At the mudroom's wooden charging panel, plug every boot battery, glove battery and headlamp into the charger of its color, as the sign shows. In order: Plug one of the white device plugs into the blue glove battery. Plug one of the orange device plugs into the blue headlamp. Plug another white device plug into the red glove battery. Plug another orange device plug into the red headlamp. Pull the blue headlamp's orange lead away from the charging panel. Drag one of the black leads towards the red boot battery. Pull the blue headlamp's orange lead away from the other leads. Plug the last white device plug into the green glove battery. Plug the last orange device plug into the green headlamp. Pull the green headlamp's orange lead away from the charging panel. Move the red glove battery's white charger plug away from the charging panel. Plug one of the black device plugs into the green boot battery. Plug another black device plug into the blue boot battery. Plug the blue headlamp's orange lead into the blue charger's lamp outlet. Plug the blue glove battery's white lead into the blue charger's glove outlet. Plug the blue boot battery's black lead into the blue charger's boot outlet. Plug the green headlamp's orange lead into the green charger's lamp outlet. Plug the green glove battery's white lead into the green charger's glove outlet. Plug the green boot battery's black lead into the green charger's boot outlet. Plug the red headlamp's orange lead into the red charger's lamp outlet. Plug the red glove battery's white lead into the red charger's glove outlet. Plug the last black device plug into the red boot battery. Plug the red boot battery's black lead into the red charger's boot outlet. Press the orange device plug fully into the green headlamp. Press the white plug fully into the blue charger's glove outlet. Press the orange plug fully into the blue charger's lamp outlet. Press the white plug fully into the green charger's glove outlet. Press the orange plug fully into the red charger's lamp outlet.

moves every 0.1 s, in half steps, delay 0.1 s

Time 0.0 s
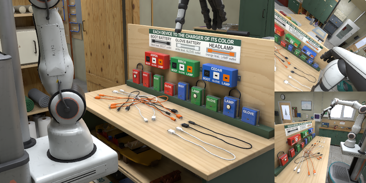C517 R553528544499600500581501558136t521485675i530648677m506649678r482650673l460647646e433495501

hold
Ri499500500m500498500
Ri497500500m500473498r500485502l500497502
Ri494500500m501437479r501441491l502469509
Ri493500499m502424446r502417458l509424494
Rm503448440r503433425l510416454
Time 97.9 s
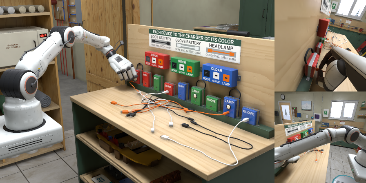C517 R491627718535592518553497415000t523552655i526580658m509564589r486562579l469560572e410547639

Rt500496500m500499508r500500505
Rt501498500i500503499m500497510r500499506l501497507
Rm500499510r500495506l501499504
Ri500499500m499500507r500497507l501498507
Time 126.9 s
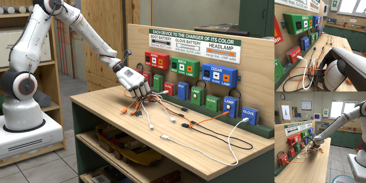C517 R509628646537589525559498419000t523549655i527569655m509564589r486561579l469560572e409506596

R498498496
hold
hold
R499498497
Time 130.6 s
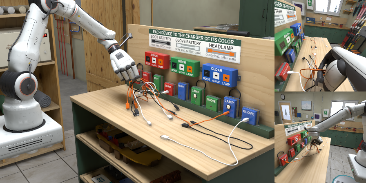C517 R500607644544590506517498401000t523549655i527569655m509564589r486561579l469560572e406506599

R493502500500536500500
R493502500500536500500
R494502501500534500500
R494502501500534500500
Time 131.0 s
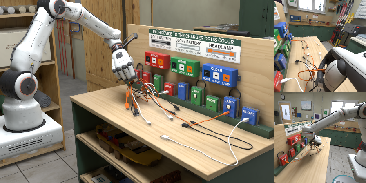C517 R499608644544589494490498401000t523549655i527569655m509564589r486561579l469560572e412513606

R494502501502534501500
R496504499502534501500
R497504501500534500500
R497502501500534500500
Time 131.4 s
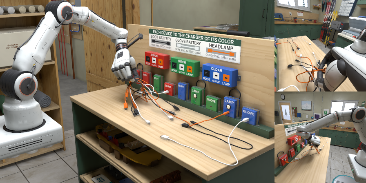C517 R497609644541590483464498407000t523549655i527569655m509564589r486561579l469560572e418520612

R497502501500532500500
R497500498500520500500
hold
hold
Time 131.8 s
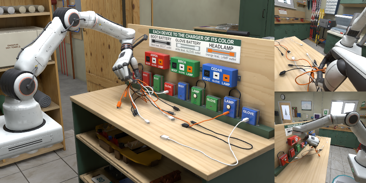C517 R497609644537589475447498415000t523549655i527569655m509564589r486561579l469560572e422524615

R499498497
hold
hold
hold
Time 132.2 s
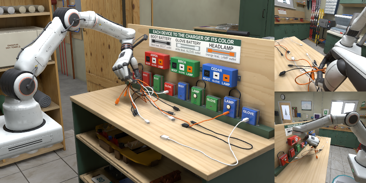C517 R497609644537589475448498415000t523549655i527569655m509564589r486561579l469560572e422524615

hold
hold
hold
R499496519500498500500
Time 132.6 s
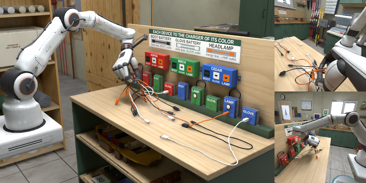C517 R497609644537589475448498415000t523549655i527569655m509564589r486561579l469560572e422524615

R500494539500496500500
R500496550500494500500
R502496547501492498500
R501494549501492498500
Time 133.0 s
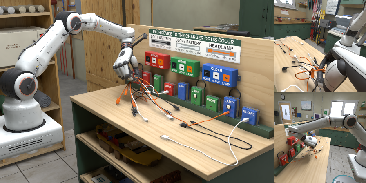C517 R497609654538589476451498413000t523549655i527569655m509564589r486561579l469560572e423530620

R501492549501492498500
R501494549500492500500
R500496546502492501500
R501498527
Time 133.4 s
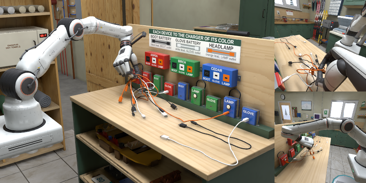C517 R497608665539590479456498410000t523549655i527569655m509564589r486561579l469560572e424538626

hold
R499496497501500498500
hold
hold
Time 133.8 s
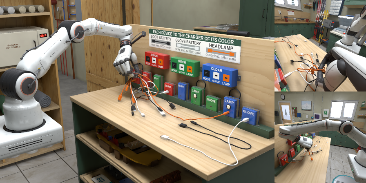C517 R497608666539589479456498410000t523549655i527569655m509564589r486561579l469560572e424539627

hold
hold
hold
hold
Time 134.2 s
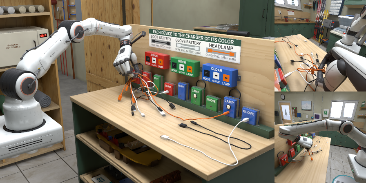C517 R497608666540589479456498410000t523549655i527569655m509564589r486561579l469560572e423539627

hold
hold
R498496496500484500500
R496496495500468500500
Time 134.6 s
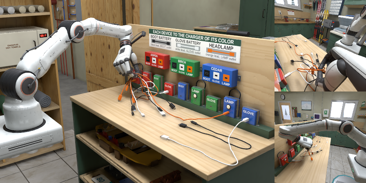C517 R498608666540589481460498408000t523549655i527569655m509564589r486561579l469560572e422537626

R493496496500462500500
R493498496500462500500
R493498496500462500500
R493496496502464501500
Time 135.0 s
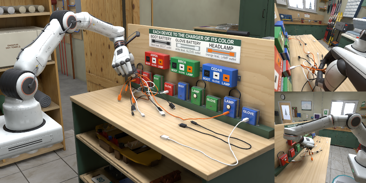C517 R497608666544589492488498401000t523549655i527569655m509564589r486561579l469560572e415524620

R493494496502464501500
R494496494500464500500
R494496494501462498500
R495496497500462500500
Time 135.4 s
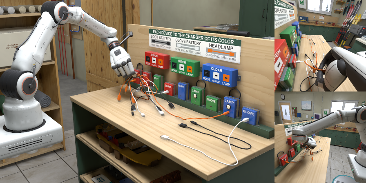C517 R496608666545589505516498401000t523549655i527569655m509564589r486561579l469560572e408515612

R495496497500464500500
R496496495500464500500
R497496493500464500500
R497496493500464500500
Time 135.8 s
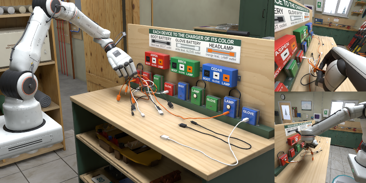C517 R495608667541590517542498409000t523549655i527569655m509564589r486561579l469560572e403508604

R498496496502464501500
R498496496502464501500
R496496495501464498500
R496496495501462498500
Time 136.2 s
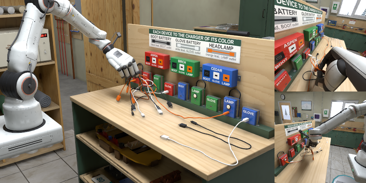C517 R495608667535590528565498424000t523549655i527569655m509564589r486561579l469560572e399502595

R498496496500462500500
R499496494500464500500
R498496496500464500500
R498496496501464498500
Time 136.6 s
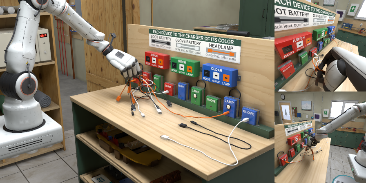C517 R494608667525590536584498445000t523549655i527569655m509564589r486561579l469560572e396499586

R499496497501464498500
R499496497502464501500
R499496497502462501500
R499496497501462498500
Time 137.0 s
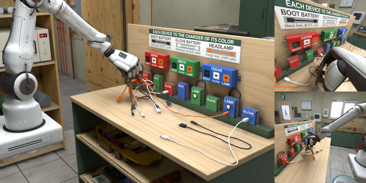C517 R493608668514590542596499471000t523549655i527569655m509564589r486561579l469560572e394497580

R499498497500464500500
R499496497500466500500
R501494498501478498500
hold
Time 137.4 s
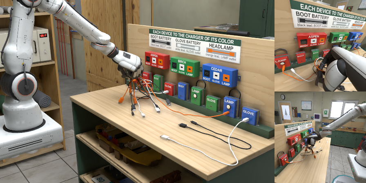C517 R493607668504590544600498494000t524549655i527569655m509564589r486561579l469560572e393496577

hold
hold
hold
hold
